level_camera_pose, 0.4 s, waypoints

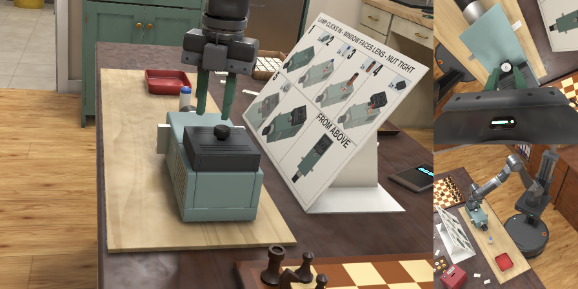R 30 292 767, 1 100 0, 97 0 -25, 31. Base. Camera 443, 5 42 91, 99 -12 0
R507573442501600500597500475031 B500500500

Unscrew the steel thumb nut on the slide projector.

R507580442500600500597500475031
